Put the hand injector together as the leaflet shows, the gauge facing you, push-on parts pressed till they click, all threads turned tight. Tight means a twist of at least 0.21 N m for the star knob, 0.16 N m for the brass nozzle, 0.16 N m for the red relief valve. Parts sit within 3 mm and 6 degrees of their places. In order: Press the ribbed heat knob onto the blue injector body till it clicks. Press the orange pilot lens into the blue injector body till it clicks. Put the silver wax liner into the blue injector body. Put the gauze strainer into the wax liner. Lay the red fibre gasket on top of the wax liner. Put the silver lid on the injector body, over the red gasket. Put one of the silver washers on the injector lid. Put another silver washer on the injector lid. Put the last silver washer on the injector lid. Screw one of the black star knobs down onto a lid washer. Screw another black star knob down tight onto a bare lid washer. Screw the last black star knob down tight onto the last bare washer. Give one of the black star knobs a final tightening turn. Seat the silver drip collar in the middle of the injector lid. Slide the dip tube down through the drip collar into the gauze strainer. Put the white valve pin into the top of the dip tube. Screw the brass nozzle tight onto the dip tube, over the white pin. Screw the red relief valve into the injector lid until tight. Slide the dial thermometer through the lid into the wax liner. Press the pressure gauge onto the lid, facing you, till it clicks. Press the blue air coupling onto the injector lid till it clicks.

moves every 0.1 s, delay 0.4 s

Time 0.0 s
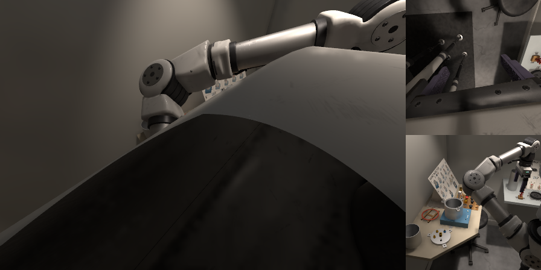C548 R567569312500600500565500576110e482540322 E451548

hold
B500498498
B500494494
B500489488
B500483481
B499476475
B499471470
B499466465
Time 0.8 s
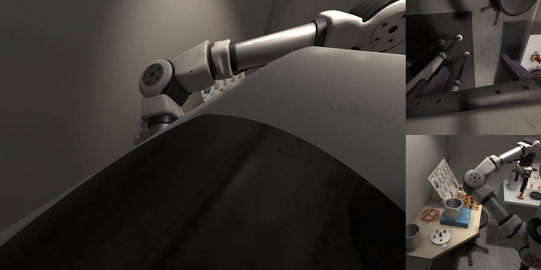C548 R567569312501600500565500576110e481540321 E451548

B499463460
B498460457
B498458454
B498456453
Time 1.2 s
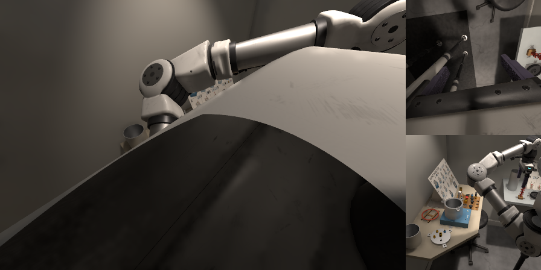C548 R567569312501600500565500576110e482540322 E451548

B498455452
B498455452
B498455453
B499457455
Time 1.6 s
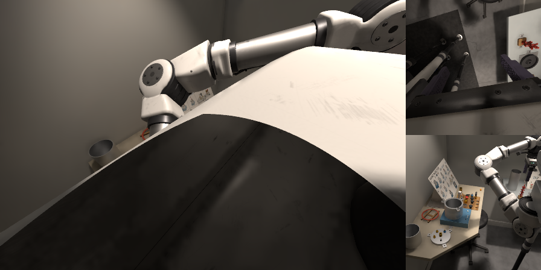C548 R567569312500600500565500576110e479540319 E451548

B499460457
B499464461
B498468465
B499472470
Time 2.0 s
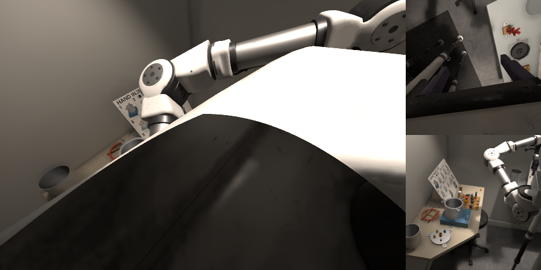C548 R567569312500600499565500576110e479540319 E451548

B499477476
B500483482
B500489488
hold
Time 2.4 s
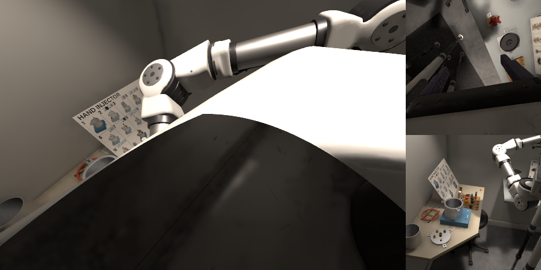C548 R567569312500600499565500576110e480540320 E451548

hold
hold
hold
hold
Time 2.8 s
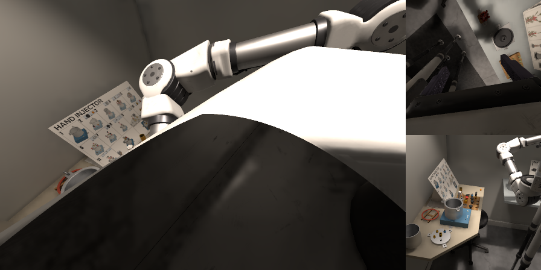C549 R567569312500600499565500576110e482540322 E451548

E501500
E515502
E543506
E579512
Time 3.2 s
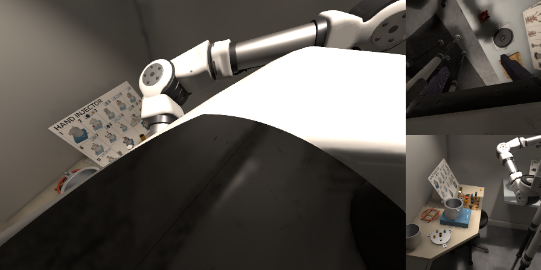C548 R567569312500600500565500576110e482540322 E451548

E610516
E630519
E633519
E619518
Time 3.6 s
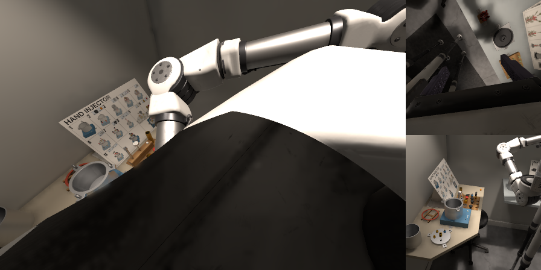C550 R581568300500600499578500563110e499539325 E462550

E589513
hold
hold
hold
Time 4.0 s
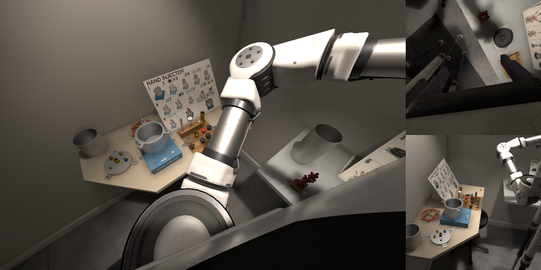C554 R605567258500600499598500521110e543538317 E489553

hold
hold
hold
hold
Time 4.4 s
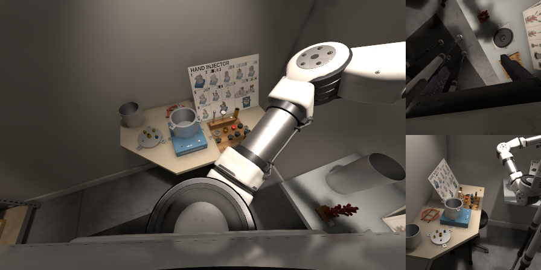C555 R608566240500600499600500503110e558537309 E499555

R495500510500498500460
R490501521501497501460
R483505533501495501460
R480511540502494501500
R477516547502492501500
R476519549502492502460e451502528
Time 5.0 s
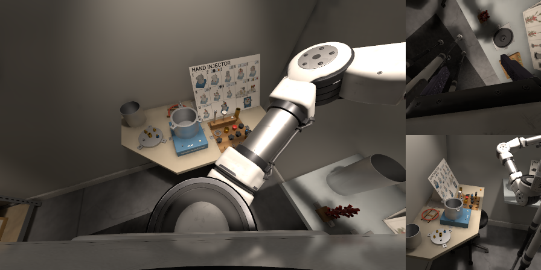C555 R607566244500600500600500505110e556538312 E499555

R475520550502492502462e448501525
R475520550503492502500
R475520550503492501500e450506518
R475520550503492501500e446500513
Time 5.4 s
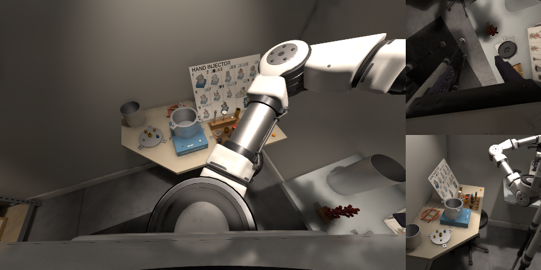C555 R599571259499600501599501514073e540541323 E499555

R475519550503492501500e448504511
R476519549502492501500e453513510
R476520549502492501500e452508505
R475520550502492501500e451500499
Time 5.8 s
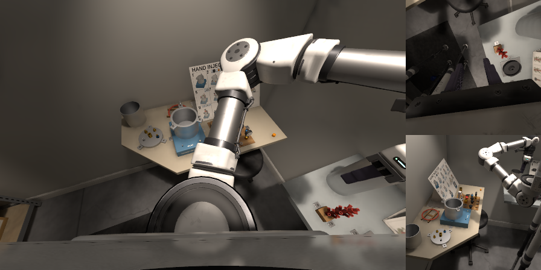C555 R587581282496600505597502526042e519543331 E499555

R475520550503493501500e454500497
R475520549503493501500e460508498
R476520550503492501500e464514499
R476520550503492501500e465504494
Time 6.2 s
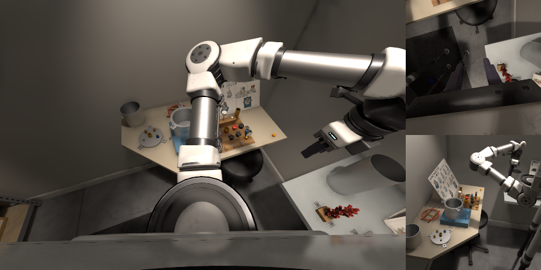C555 R578587299495600507594502535042e499545333 E499555

R476520549503492501500e467495490
R476519548503492500500
R477520548503492500500
R478521545503493500500
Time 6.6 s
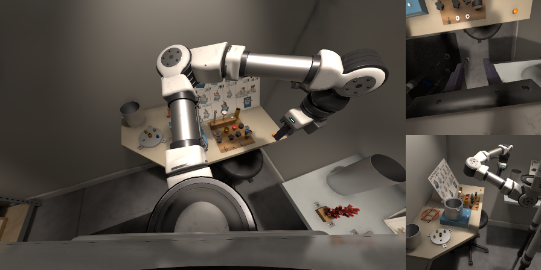C555 R568596319493599510589502545042e483549332 E499555

R483519536502495500500
R488516525502496500500
R494510513
hold
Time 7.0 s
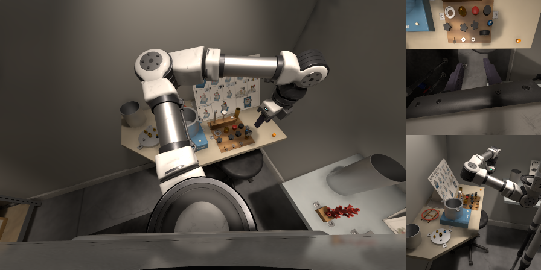C555 R558604339491599512584501555042e473551329 E499555

hold
hold
R500500500
R500501501500499500500
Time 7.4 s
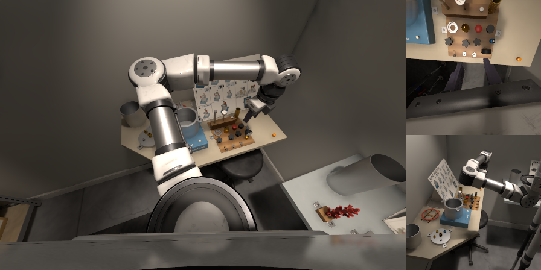C555 R553610348490599514581500559042e470553329 E499555

R501502505500496500500
R503504511500492500500
R504513516500488500500
R505523520500485500500
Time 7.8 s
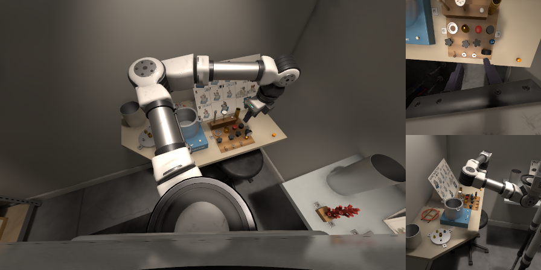C555 R553610348490598514580500559042e470553329 E499555

R505534524500483500500
R506539527500481500500
R507543527500480500500
R507543527500480500500
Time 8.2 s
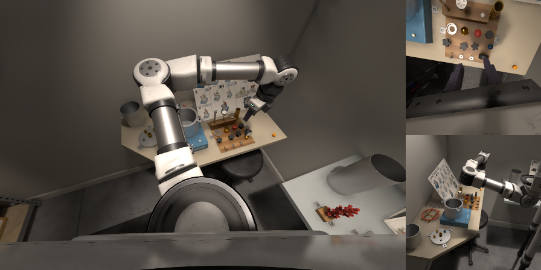C555 R555616355487598512569500573042e473555331 E499555

R506542525501482500500
R505539522501484500500
R504533517501488499500
R503525512500491499500
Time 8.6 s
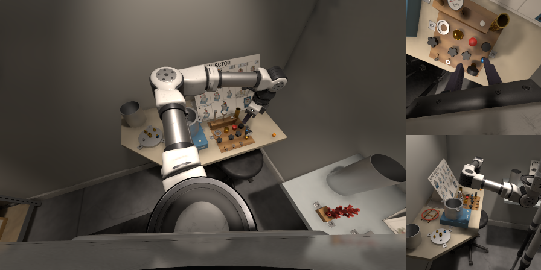C555 R557631365484598508549501587042e480564334 E499555

R502514507
hold
R500500500501500500500
hold
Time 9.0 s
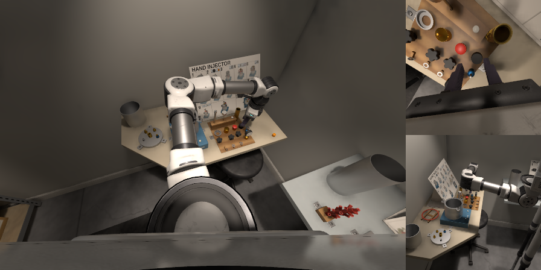C555 R559646372483598505531501595042e486571336 E499555

hold
R500508501
R500517501
R500521501
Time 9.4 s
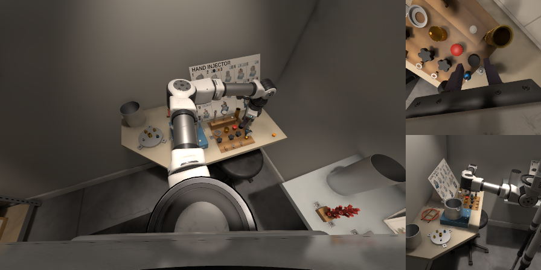C555 R559646373483598506531500595042e486572337 E499555

R500517501
R500510500
hold
hold
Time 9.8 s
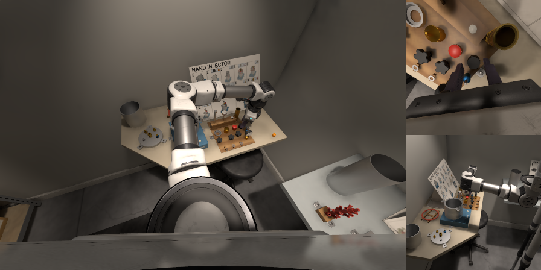C555 R559652373483598505531500595042e487575337 E499555

hold
R500500500500500500460
R500500500500500500460
R500500500500500500460
hold
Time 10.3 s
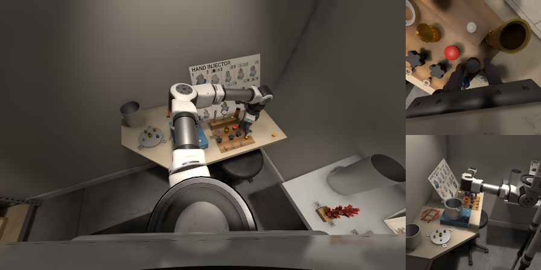C555 R559654373483598506531500595042e487576337 E499555

R500500500500500500471
hold
hold
hold
R498488498
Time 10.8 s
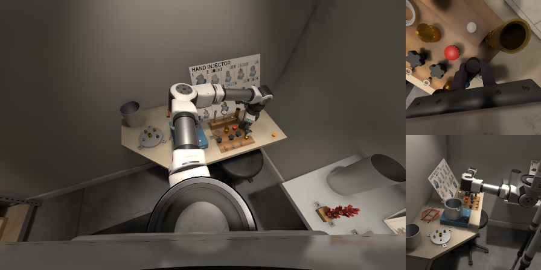C555 R559654373483598506531500595028e487576337 E499555

R496477496500502500500
R490472490500505500500
R483477483500508500500e476489494
R474480476500512500500
R467483470499516500500
R461488467499518501500
R459491468499519501500
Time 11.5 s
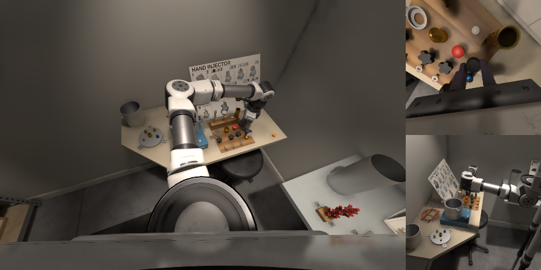C555 R555645369484598507537499593028e481571335 E499555

R458494470499519500500
R457495472499519500500
R456496473500518500500
R455496476500518501500
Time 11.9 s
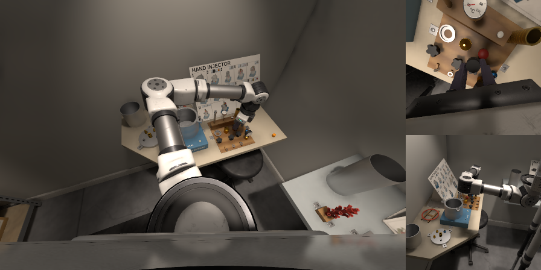C555 R541640357486598511558500581028e463566328 E499555

R454496478499519501500
R453496480499519500500
R452496482500519500500
R451496484500518500500e461497441
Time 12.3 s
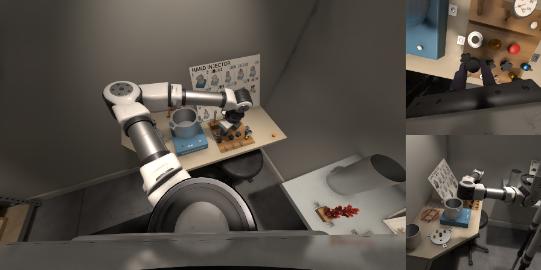C555 R523638346489598514577499564028e444562314 E499555

R451497486499519501500e465498439
R451499487499518500500
R453501490500517500500
R458503493500515501500
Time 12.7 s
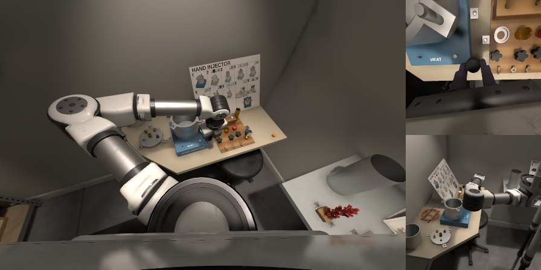C555 R506636339493598516590500544028e427559293 E499555

R468506496500512501500
R478509498500508500500
R488507499500504500500
hold
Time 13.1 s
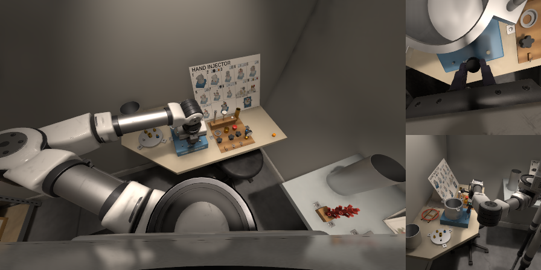C555 R485636334497598517598500518028e418559269 E499555

hold
hold
R499501500
R498503500499500500500
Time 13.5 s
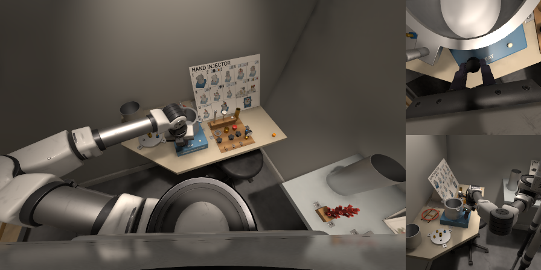C555 R479638333498598518599500510028e416560262 E499555

R498505501
R499506501
R499506500
R500506500
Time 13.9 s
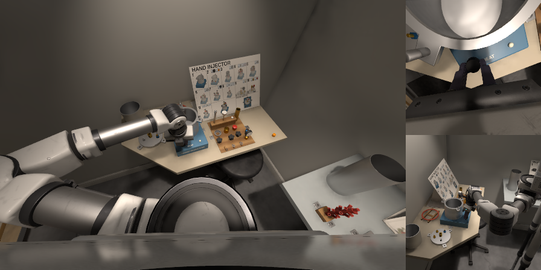C555 R479638333498598517599500511028e416560262 E499555

R500507500
R500507500
R500506500
R500507500
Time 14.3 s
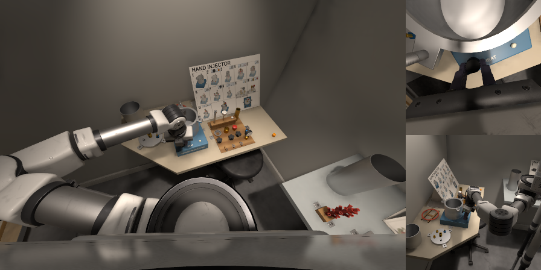C555 R478641333498599517599500511028e416561263 E499555

R500508501
R499510501
R499512501
R499514501
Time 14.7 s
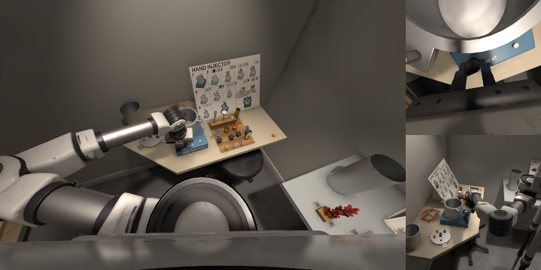C555 R478642333498599517599500511028e416562263 E499555

R499501501
hold
hold
hold
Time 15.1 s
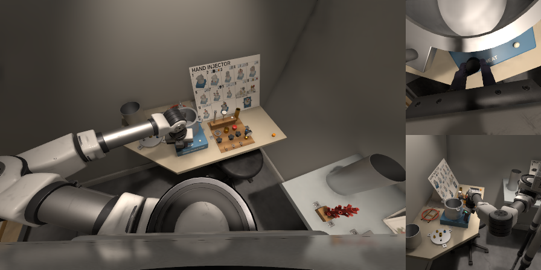C555 R478643333498598518599500510029e416563264 E499555

hold
hold
R499499501500500500510
R499499501500500500507
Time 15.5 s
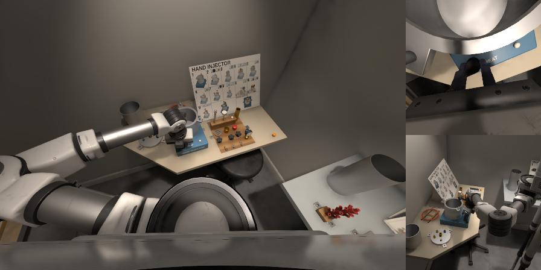C555 R478643333498599516599500511028e416562263 E499555

hold
hold
R501495500
R502486500
R508481499500499500500
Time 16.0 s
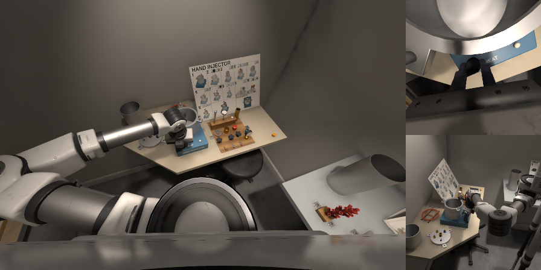C555 R478643333498599516599500511037e416562263 E499555

R517484499500498500500
R532490499500497500500
R545495499500496500500
R553499499500496500500
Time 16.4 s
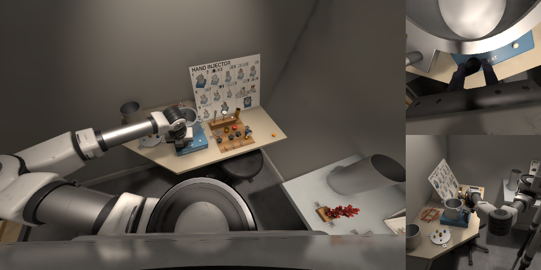C555 R479638333498599516599500511035e416559263 E499555

R557501501500495500500e523506562
R559503502500495500500e530506565
R560504504501494499500e540506565
R560504505501494499500e544506561
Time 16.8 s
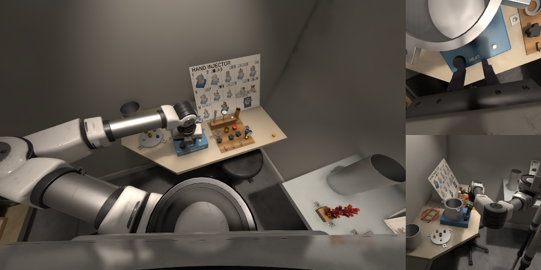C555 R493636332497599516599500515035e421558279 E499555

R559504506500494499500e550509557
R559504508500495500500e552507552
R559504510500495500500e557508547
R559503511500495500500
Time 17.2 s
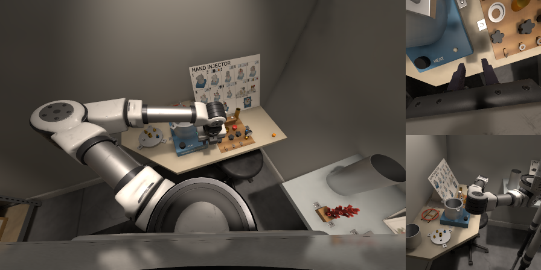C555 R520637334496599517597500524035e436560305 E499555

R558503512500494499500
R558504514501494499500
R558504516501495499500
R557504517500495500500
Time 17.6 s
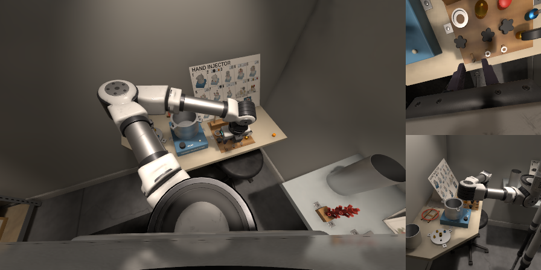C555 R541639338495599516595500530035e458564325 E499555

R556504519500495500500
R556504520501495499500
R556504522501495499500e556513506
R553506522500495499500e552512502
